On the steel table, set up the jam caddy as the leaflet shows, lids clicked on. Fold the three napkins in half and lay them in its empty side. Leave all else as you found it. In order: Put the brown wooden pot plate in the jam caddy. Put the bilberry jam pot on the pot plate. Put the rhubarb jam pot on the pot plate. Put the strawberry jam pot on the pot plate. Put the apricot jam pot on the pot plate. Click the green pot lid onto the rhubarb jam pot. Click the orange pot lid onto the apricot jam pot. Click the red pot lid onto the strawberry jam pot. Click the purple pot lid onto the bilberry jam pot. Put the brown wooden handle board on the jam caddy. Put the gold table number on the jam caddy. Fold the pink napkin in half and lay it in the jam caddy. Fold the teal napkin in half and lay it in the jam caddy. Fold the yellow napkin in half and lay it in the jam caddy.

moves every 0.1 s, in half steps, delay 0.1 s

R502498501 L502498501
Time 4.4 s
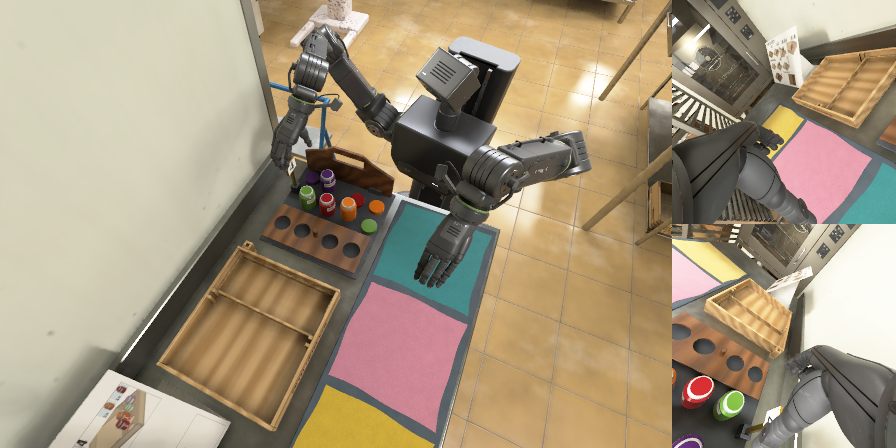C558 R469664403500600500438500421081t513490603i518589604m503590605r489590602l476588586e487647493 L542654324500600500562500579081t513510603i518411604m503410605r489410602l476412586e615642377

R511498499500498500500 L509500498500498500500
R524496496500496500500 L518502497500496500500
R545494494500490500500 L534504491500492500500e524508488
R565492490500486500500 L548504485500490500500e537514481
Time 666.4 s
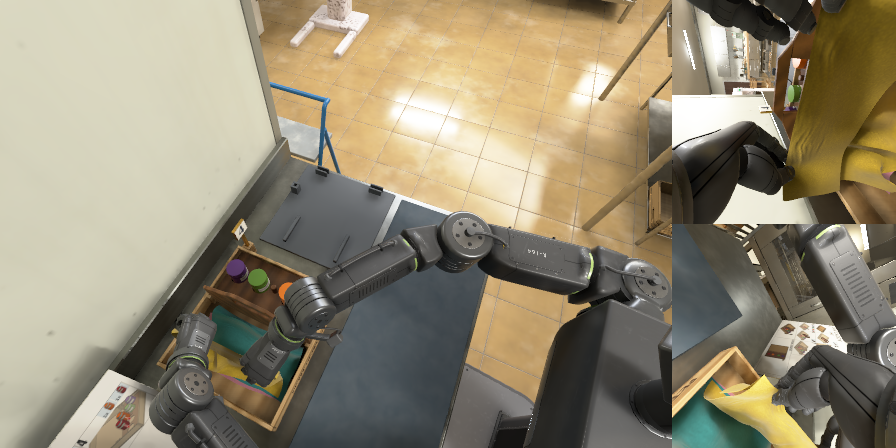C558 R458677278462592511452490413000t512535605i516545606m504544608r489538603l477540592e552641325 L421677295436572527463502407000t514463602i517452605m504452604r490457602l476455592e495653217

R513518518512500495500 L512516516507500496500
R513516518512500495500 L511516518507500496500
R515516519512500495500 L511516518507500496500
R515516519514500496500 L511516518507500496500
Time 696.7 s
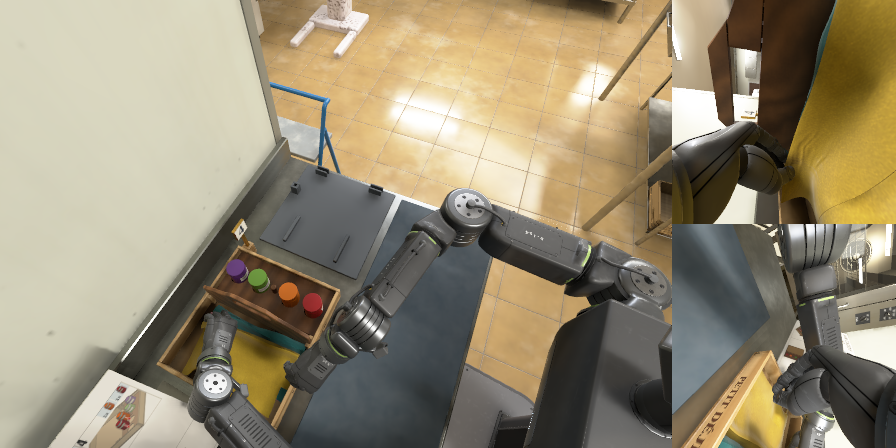C558 R479682277453586522452496412000t512537604i518544605m503541605r490542603l477543592e560645344 L424701305446574540464522410000t514463602i517452605m504452604r490457602l476455592e498669224

R564458502501500502500 L507498504501500498500
R564462508501500502500
R567464513501500502500
R568468517503500505500 L506498502
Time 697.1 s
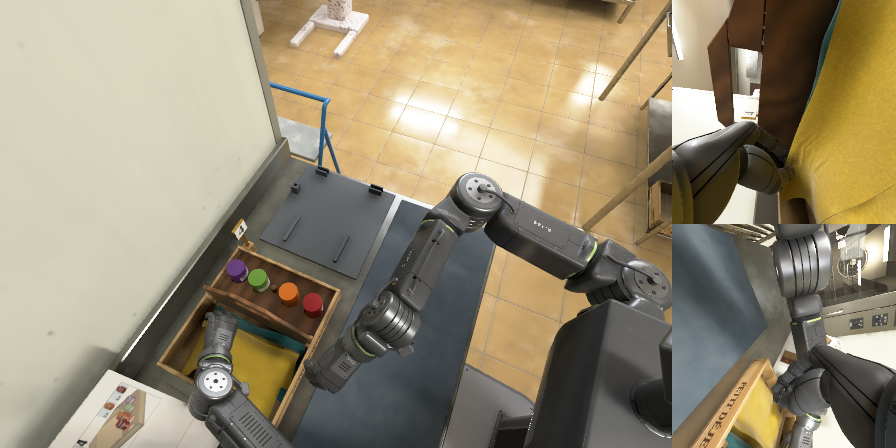C558 R489675278451584523452496412000t512537604i518544605m503541605r490542603l477543592e564640350 L425702306447574540464523410000t514463602i517452605m504452604r490457602l476455592e498669225

R567470521
R566472523503500505500 Lt500494498i500507498m500502500r500498500l500499500
R564472523 Lt499503501i500501499m500499500r500494500l500495500
R558476521503500503500 Lt499511502i500496500m499495501r500492500l501491500
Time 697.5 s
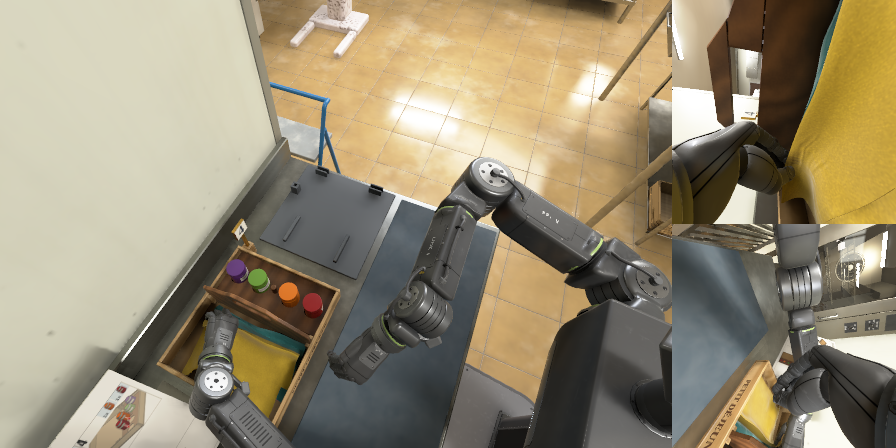C558 R500670281449582524452496412000t512537604i518544605m503541605r490542603l477543592e570638357 L425702306447574540464523410000t514463602i517452605m504452605r490456602l476454592e498669225

R551478519501500502500e532482526 Lt499509502i500497500m499497501l500494500
R540484514501500502500 Lt500512502i500493501m500494501r500492500l500493500
R529488508 Lt500507501m500496500r500495500l500495500
R517494505 Lt500504500
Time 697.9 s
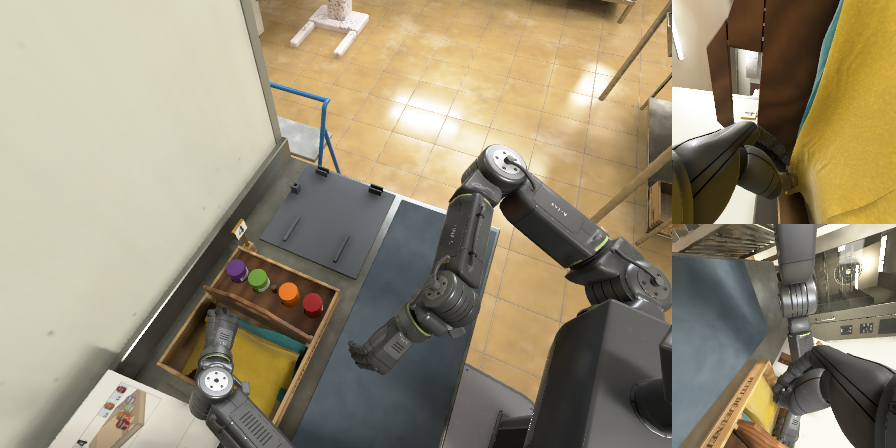C558 R508666284447581525452496412000t512537604i518544605m503541605r490542603l477543592e575635361 L425702306447574540464523410014t513474605i517447605m503447606r490447602l476445592e498669225

R510496503
hold
hold
hold
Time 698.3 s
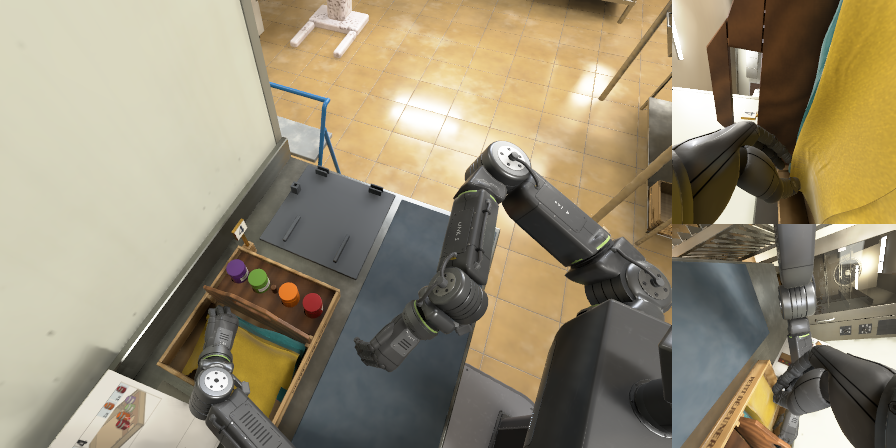C558 R509666285447581525452496412000t512537604i518544605m503541605r490542603l477543592e576635361 L425702306447574540464523410019t513476604i517445606m503445605r490445602l477443592e498669225

L505494497
L505490497
L505484497
L506482495
L507478492498500499500
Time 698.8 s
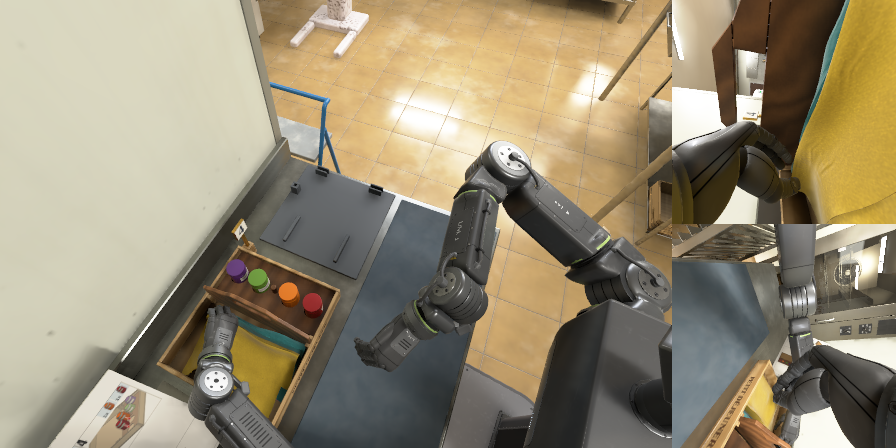C558 R509666285447581525452496412000t512537604i518544605m503541605r490542603l477543592e576635361 L425700306447574540464523410019t513476604i517445606m503445605r490445602l477443592e498668224

Rt501503499i500497499 L507478490494500498500
L509480490492500500500e493478494
L509482490492500500500
Ri499497499 L509486492494500500500
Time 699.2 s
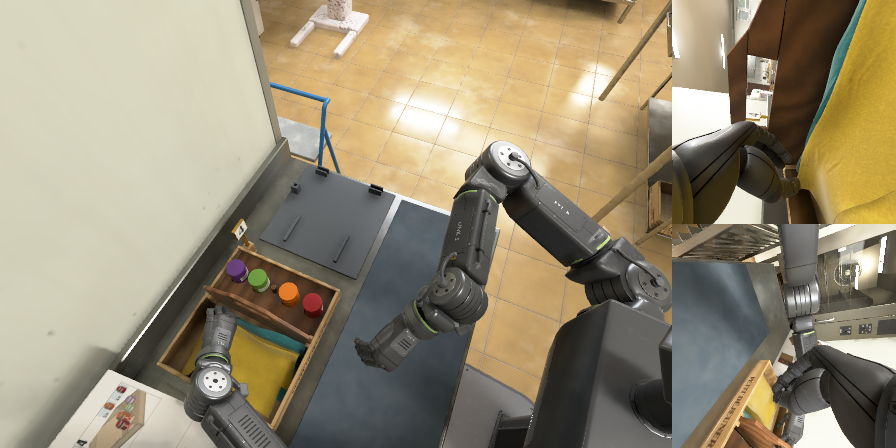C558 R509666284447581525452496412000t512537604i518544605m503541605r490542603l477543592e576635361 L426697304447576538464520409019t513476604i517445606m503445605r490445602l477443592e497665221

L506490493496502499500
hold
L505496497498500499500
Rt500502499i500497499
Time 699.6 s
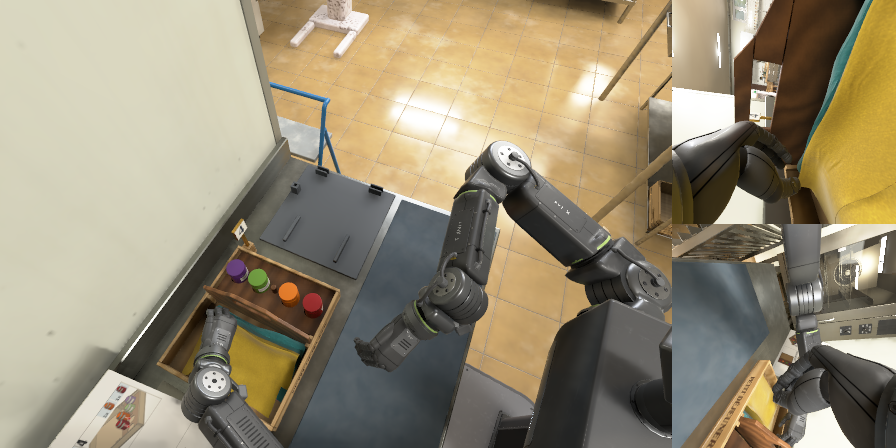C558 R509666284447581525452496412000t512537604i518544605m503541605r490542603l477543592e576635361 L426696303448577536463518409019t513476604i517445606m503445605r490445602l477443592e497664221

hold
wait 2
L507500498498500499500t500499500i500501500m500501500r500501500l500501500
L512502495494500498500t500497500i500503500m500503500r500503500l500503500
L517504490488500497500t500495499i500504499m500501500
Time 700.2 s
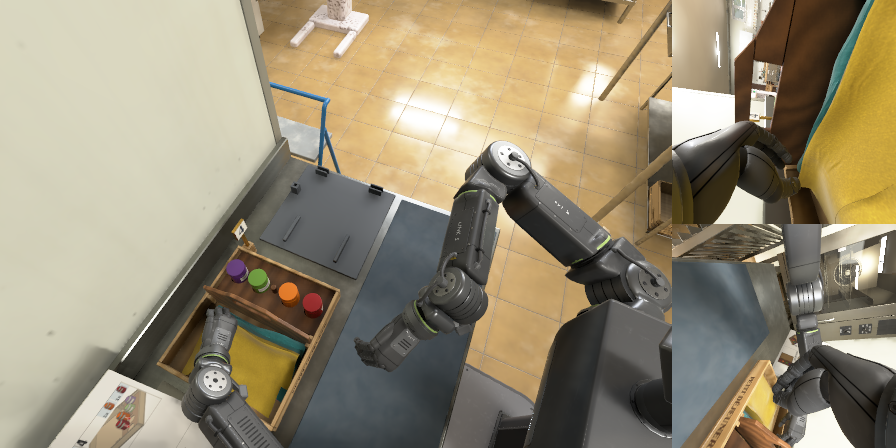C558 R509666285447581525452496412000t512537603i518544605m503541605r490542603l477543592e576635361 L427696303448578536464518408018t513476604i517445606m503445605r490445602l477443592e496664220

L522506488485500496500t500498500m500502500
L525508484483502493500t500499500r500503500l500503500
L530510484481502493500t501495498i500504499m500502499r500504500l500505500
L530512482481502493500t500497500i500503500m500505500
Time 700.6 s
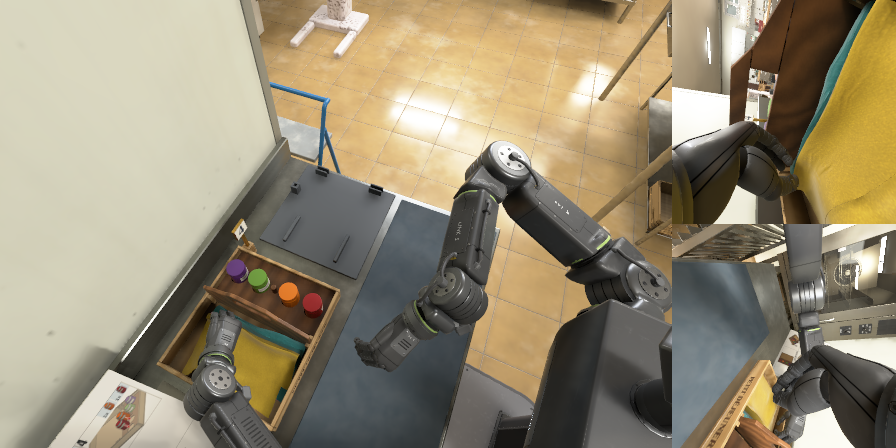C558 R509666284447581525452496412000t512537603i518544605m503541605r490542603l477543592e576635361 L430698301450582529464511407012t513473604i517449605m503448605r490449602l477447592e496662217

L530512482479500492500r500505500l500505500
L530514484479500492500i500502501m500504500r500506500l500506500
L527516485481500493500t500498501i500503501m500505500r500506500l500506500
L522522488487500496500t500497500i500504500m500505500
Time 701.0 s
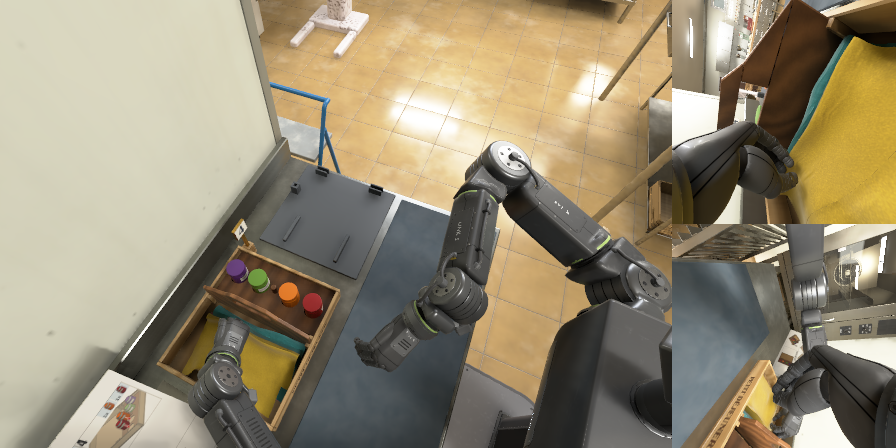C558 R509666284447581525452496412000t512537603i518544605m503541605r490542603l477543592e576635361 L434700298454586521464503407006t513470604i517452605m503452605r489454603l476452592e496661215

L515526492492500498500t500496500i500506500m500505500
L512528495t500495500
L509526498
L507520498t500498499e499502504
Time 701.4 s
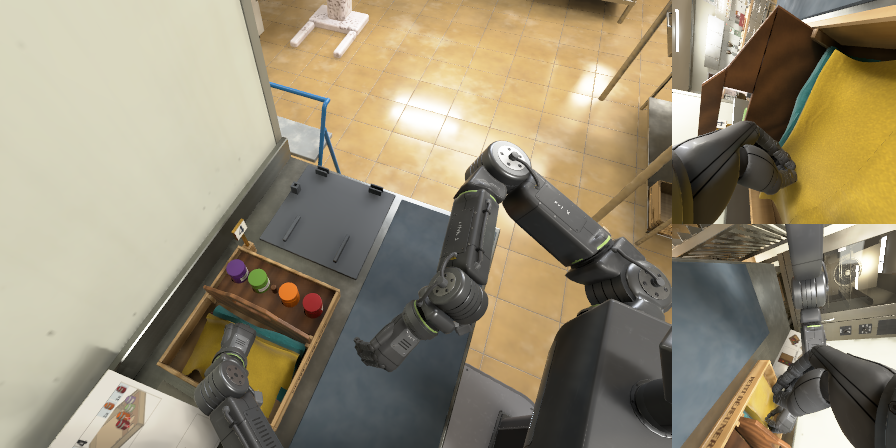C558 R509666284447581525452496412000t512537603i518544605m503541605r490542603l477543592e576635361 L437704296456588515464498407000t513467605i517457606m503458605r490458602l476456592e496661214

L504512499t501492497i500506498m500502499e501502504
Lt501492497i500507498m500503499r500504500l500502500e501502504
Lt501487495i499509496m500504498l501504500
Lt502483493i499511496m501505498
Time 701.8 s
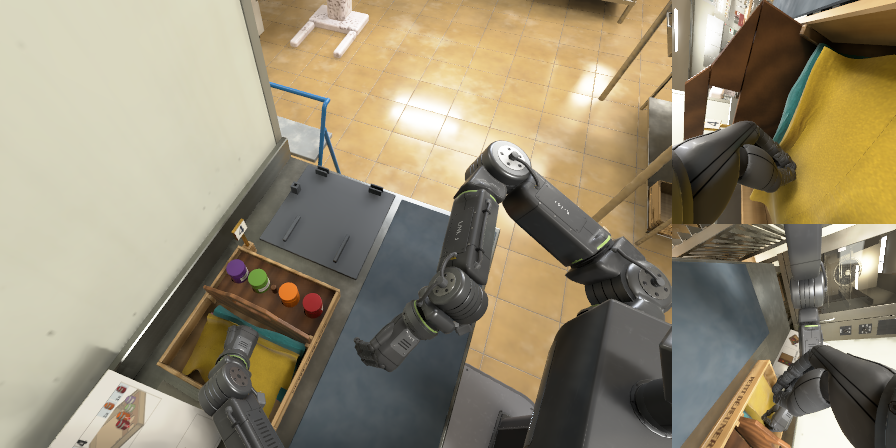C558 R509666284447581525452496412000t512537603i518544605m503541605r490542603l477543592e576635361 L437707296456588515464498407000t512465604i518458605m503459605r489459603l476457592e496662214

hold
Lt503483493
Li497509496m500505498
hold
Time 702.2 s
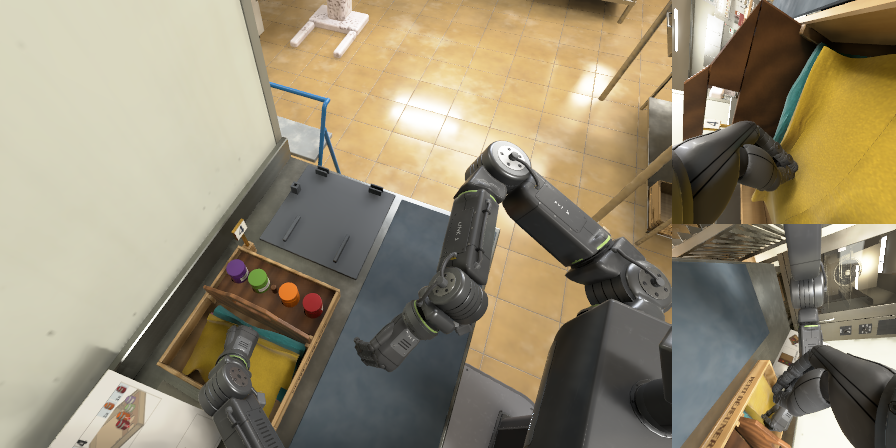C558 R509666284447581525452496412000t512537603i518544605m503541605r490542603l477543592e576635361 L437707296456588515464498407000t512463603i520460605m504460605r490462602l477460592e496662214

Lt502485493
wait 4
L502498499
L501498496
L498498493498500501500
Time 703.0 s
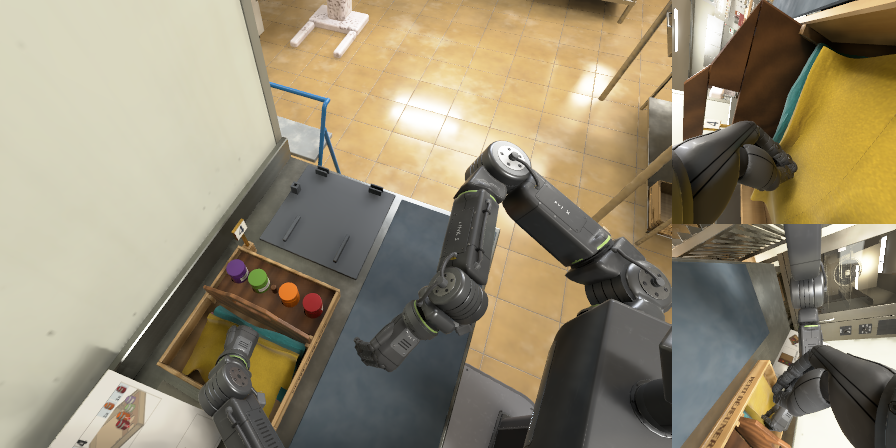C558 R509666284447581525452496412000t512537603i518544605m503541605r490542603l477543592e576635361 L437707296456588515464498407000t511462603i519460605m503460605r490462602l477460592e496662214

L496498491
L496498491495500503500
L496498491
L497498489495500503500
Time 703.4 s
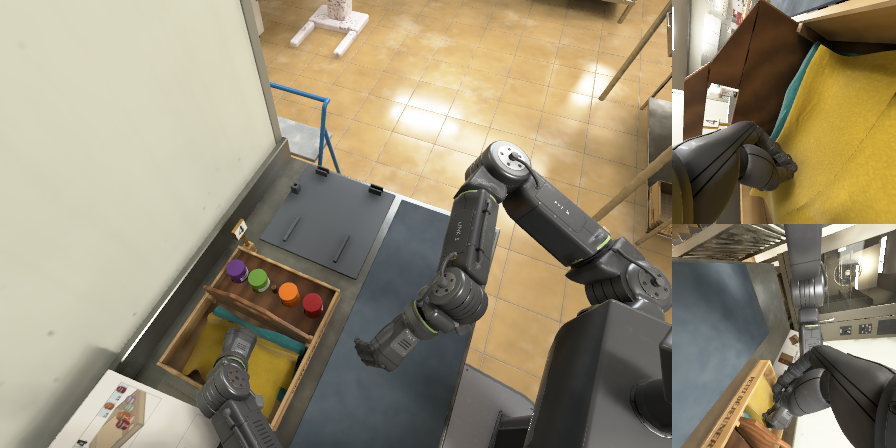C558 R509666284447581525452496412000t512537603i518544605m503541605r490542603l477543592e576635361 L436707294455588513464495407000t511462603i519460605m503460605r490462602l477460592e496662214

L495498488495500503500
L495498488495500503500
L495498488
L497498489496500501500
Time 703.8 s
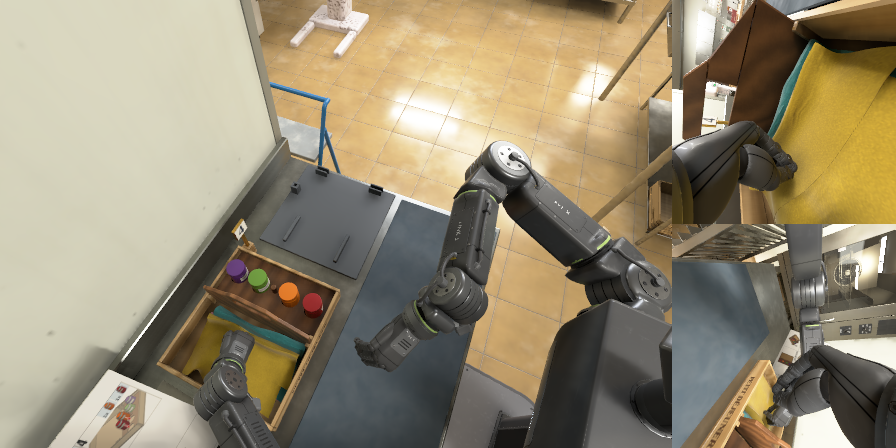C558 R509666284447581525452496412000t512537603i518544605m503541605r490542603l477543592e576635361 L435707292454588511464493407000t511462603i519460605m503460605r490462602l477460592e496661214

L497498489495500503500
L496498491
L498498493
L498498493498500501500
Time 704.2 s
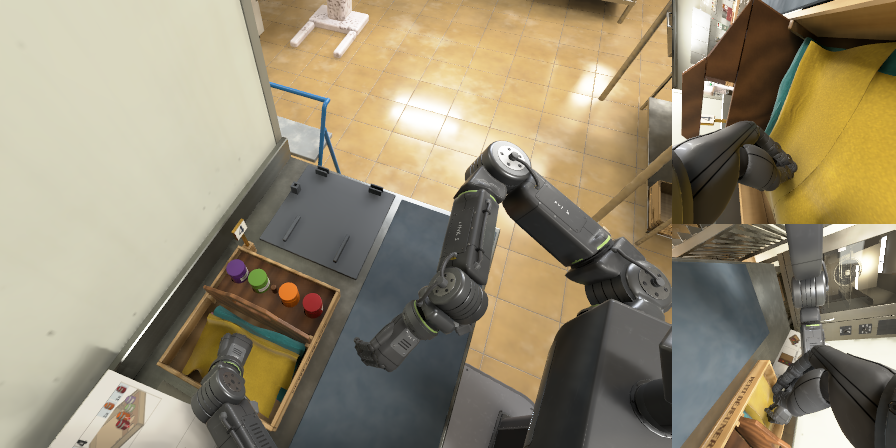C558 R509666284447581525452496412000t512537603i518544605m503541605r490542603l477543592e576635361 L434707290453588509464490407000t511462603i519460605m503460605r490462602l477460592e496661213

hold
hold
L502498499
hold
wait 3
